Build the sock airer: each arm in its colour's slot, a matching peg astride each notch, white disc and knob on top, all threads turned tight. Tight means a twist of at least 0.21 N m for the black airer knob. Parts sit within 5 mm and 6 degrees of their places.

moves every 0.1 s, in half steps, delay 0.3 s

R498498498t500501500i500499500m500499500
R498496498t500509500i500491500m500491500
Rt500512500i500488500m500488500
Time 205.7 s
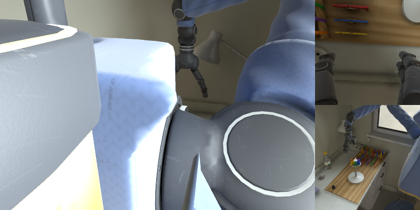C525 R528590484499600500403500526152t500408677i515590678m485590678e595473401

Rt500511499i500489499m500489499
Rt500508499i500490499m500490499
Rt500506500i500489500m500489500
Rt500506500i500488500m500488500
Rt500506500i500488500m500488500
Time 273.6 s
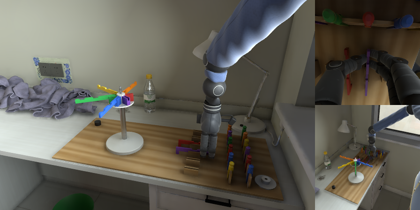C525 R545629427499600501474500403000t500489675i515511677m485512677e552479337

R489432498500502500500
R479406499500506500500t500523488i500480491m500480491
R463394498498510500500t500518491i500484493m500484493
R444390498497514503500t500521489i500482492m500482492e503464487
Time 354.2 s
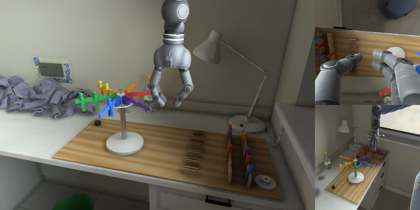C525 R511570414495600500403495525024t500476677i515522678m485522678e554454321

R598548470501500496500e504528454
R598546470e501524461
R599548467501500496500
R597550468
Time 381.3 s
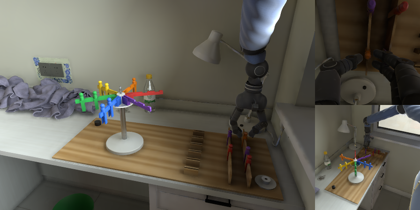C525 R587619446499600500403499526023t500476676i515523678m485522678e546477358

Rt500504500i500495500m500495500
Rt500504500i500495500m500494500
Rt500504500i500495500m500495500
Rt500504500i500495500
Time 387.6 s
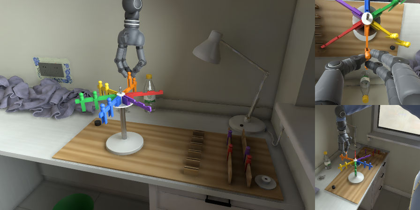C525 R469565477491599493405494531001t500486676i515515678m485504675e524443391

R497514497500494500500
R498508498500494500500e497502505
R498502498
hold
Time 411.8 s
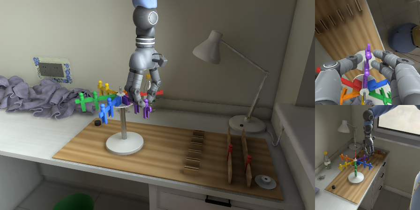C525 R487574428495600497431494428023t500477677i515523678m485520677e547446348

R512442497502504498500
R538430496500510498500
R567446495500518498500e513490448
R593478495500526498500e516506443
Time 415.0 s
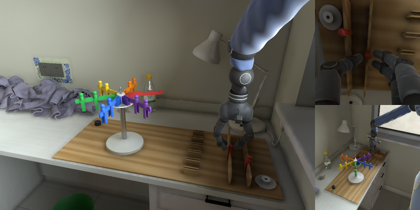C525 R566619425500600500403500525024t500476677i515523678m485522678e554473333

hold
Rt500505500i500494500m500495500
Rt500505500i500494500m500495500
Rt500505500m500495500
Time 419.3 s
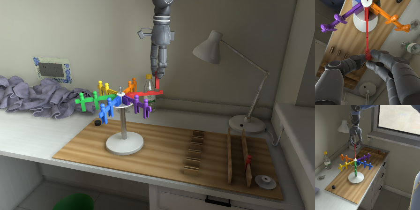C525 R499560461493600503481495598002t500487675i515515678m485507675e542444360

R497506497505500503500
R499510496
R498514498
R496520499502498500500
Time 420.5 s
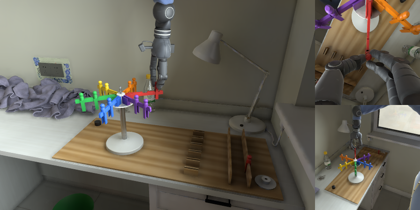C525 R499571461492600506476493597002t500487676i515515678m485507675e543449360

hold
hold
Rt500505498i500490497m500499500
Rt500502499i500497499m500499500
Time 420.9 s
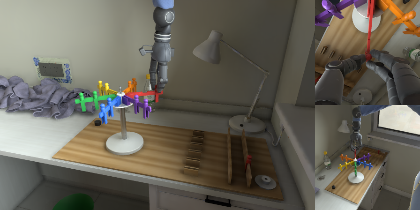C525 R499574461491599505473493596002t500487676i515515678m485507675e543451361

Rt500499500i500501500m500501500
Rt500498500i500502500m500503500
Rt500497500i500503499m500505500
Rt500496500i500504499m500505500
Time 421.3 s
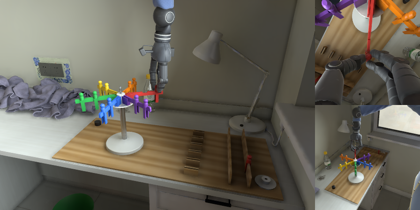C525 R499574461491599505473493596002t500486676i515516679m485507675e543451361

Rt500492500i500506500m500510502
Ri500504500m500510502
Rm500508502
Rm500505501
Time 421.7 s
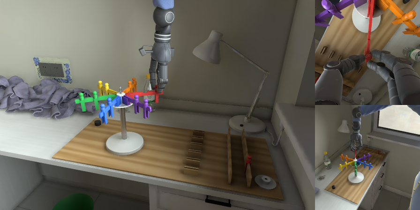C525 R499574461491599505473493596009t500483676i515519678m485511675e543451361

R498494498m500503501
R496474499
R499452496502498500500
R519436483502494500500
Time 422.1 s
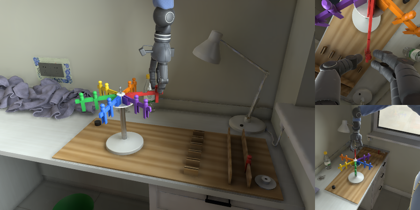C525 R499574461491599505473493596023t500476676i515523678m485521677e543451361

R545434465500488498500e516476451
R570458447500482498500e521484438
R586486437499476496500e525498429
R592514434499470496500e524516433
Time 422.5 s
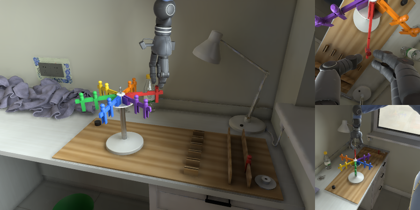C525 R502564459492599506470492595023t500476676i515523678m485522678e545446354

R590530437499466496500e521520438
R586542437499464494500
R583546440501464494500
R582550438501462494500
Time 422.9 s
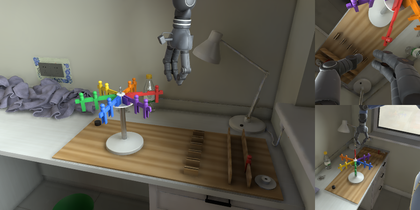C525 R518562448492600505455492589023t500476676i515523678m485522678e549447342

R582552438501460494500e511522457
R581556441499460494500
R579556441499460494500
R579558443499462494500
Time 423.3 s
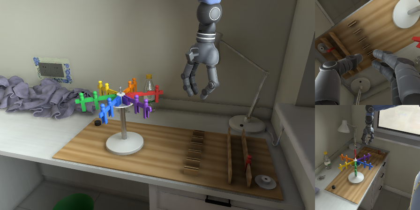C525 R537573435494600503432494573023t500476676i515523678m485522678e553452329

R579560443501464494500
R577562442499468496500e505524476
R576562444499472496500e503520485
R567564452499476496500e502520498
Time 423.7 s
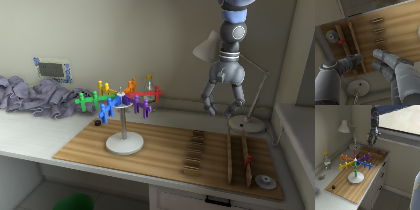C525 R555585423497600502414496551023t500476676i515523678m485522678e555457321

R556568457499480496500e502524500
R537556471501488496500e501530504
R517542484e501530504
R505520493e501518504
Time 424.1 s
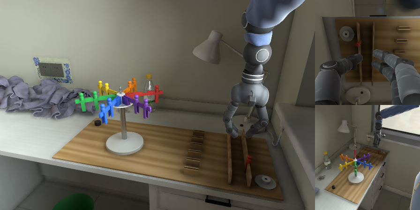C525 R571600412498600500405498531024t500476676i515523678m485522678e556462317

Re501510504
hold
R496496499500500500500
R498500500
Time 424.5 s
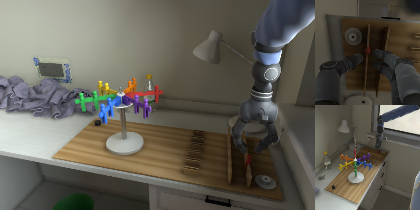C525 R577610408500600500403500526024t500476676i515523678m485522678e556466316

R498514498
R498530498e500526516
R497536497e501538512
R497534497e498538509
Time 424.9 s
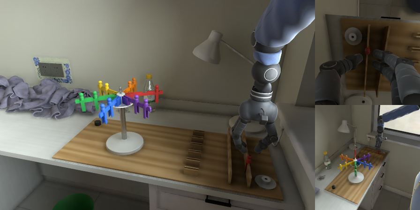C525 R577610408500600501403500526024t500476676i515523678m485522678e556467316

R497518497
hold
hold
Rt500503500i500496500m500496500
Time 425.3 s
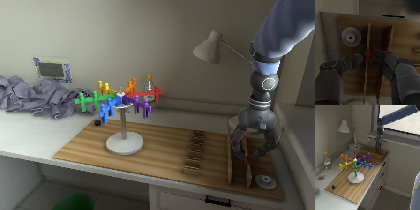C525 R577618408499600500403499526024t500476676i515523678m485522678e556472317

Rt500504500i500495500
Rm500495500
Rt500504500i500495500m500495500
Ri500495500m500495500
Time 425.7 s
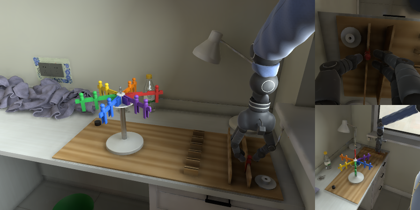C525 R577619408500600501403499526022t500477676i515522678m485522678e556473317

Rt500504500i500495500m500495500
Rt500504501m500497500
Rt500501500i500499500m500499500
Rt500503498i500496498m500497499
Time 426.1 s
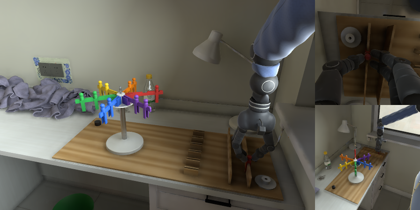C525 R577619408500600501403499526010t500482676i515515678m485515678e556473317

Rt500507496i500492497m500495498
Rt500509496i500492497m500494497
Rt500509497i500491497m500495498
hold
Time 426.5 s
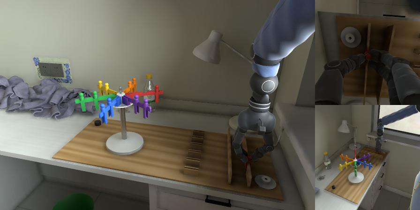C525 R577619408500600501403499526007t500483676i515515678m485512678e556473317

hold
Ri500490497m500498500
R498492498
R498474498t500509497
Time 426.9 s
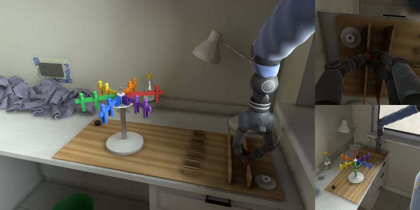C525 R577619408500600501403499526002t500485676i515514678m485506675e556473317

R496450501
R492420502
R484400504500502500500t500507497
R469392515500510500500t500505498i500491497m500502501
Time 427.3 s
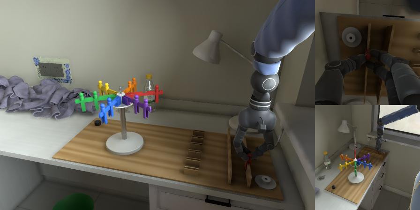C525 R577616408500600501403499526001t500486676i515514679m485504675e556472316

R451396527498518502500t500503499i500492497m500503501e499476504
R436404535498522502500t500502499i500493497m500503501e499474515
R429408539498526502500t500501499i500494498m500503501e499478521
R425412540498530502500e498480527
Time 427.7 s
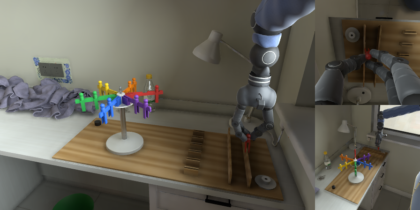C525 R573596410500600502405499531001t500486676i515515679m485505676e556469309

R423414540499532504500t500504498i500492497m500500501e497478531
R419416541499534504500t500508497i500490496m500497499e496476536
R419420543499534504500t500509497i500489496m500496498e495478542
R416422546499536504500e494476546
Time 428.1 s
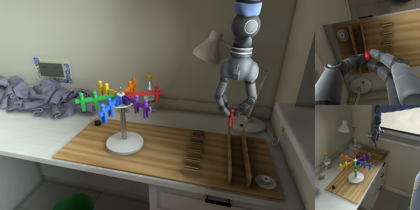C525 R558577418499600502413498549004t500485676i515514679m485508677e556464311

R414428546499536504500t500507497i500490496e493472549
R410434547499536504500t500506498i500490496m500500501e491474551
R409438549501536504500t500505499i500491497m500501501e490476554
R405448550499536504500t500504499m500502501e487480562
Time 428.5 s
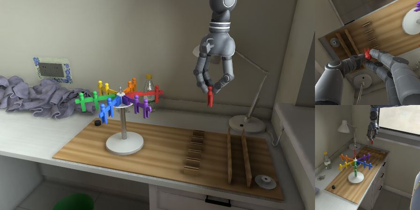C525 R541561428497600502428496570001t500486676i515514679m485505675e555458318

R401458553499534504500t500503498i500492497e484474567
R396472556499532504500t500502499i500493498m500503501e476450575
R396482556501532504500t500501500i500494498m500503501e467422573
R397496554501530504500t500502499e464434576
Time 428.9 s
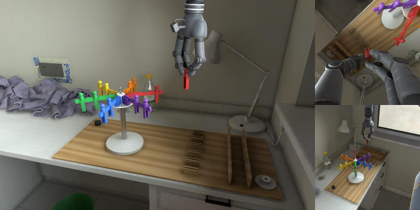C525 R519549440495600503452495587002t500485676i515514679m485506676e552451334

R399508552501526504500t500503499i500494497m500501500e466466577
R410530547501522504500
R426544537501516504500t500504499
R454550523500510502500t500506498i500492497m500498499
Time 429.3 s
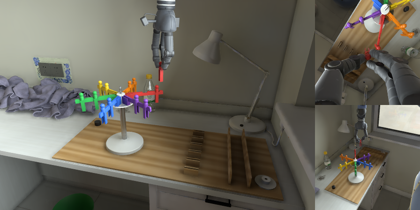C525 R500548451494600504470495595004t500484677i515514679m485508677e546439347

R476542512t500507497i500491497m500497499
R492522500
R497506497
Rt500505498i500491497
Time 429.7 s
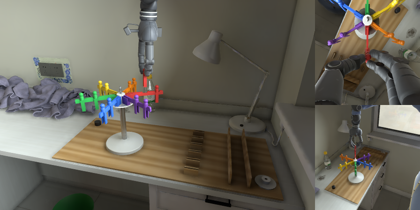C525 R487557458493600503480495598003t500485676i515514678m485508676e541440361

hold
R498496498500500502500t500504499m500501501
R500500498503500503500i500492497
R502506498503500505500m500501500
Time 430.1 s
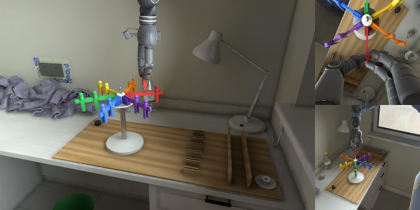C525 R487559458493600504480495598002t500486676i515514679m485506676e541442362

R502510498t500503499i500493497m500501500
R498514498t500502499m500502500e502506500
R494522499502498500500i500494498m500502501
R494528499502496500500
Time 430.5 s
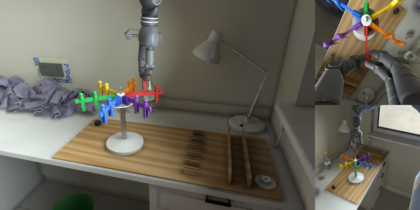C525 R488561458490599505480493598003t500485676i515514679m485507676e543444360

R495534497500496500500t500505498i500492497m500499500
R497536497500494500500t500506498m500498499
R498530498500492500500t500505498
R498524498502492500500
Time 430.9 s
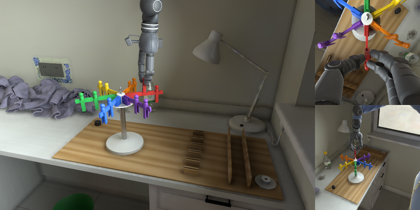C525 R487566458490599506478492597004t500484676i515514679m485509677e542445361

R496514499502494500500
R495508497
R495502497500498500500
R498500498e497496505
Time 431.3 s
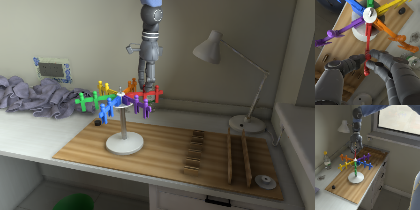C525 R487573458490599505474492596003t500485676i515514679m485507676e542449362

R498498498e497496505
Re498500502
hold
hold
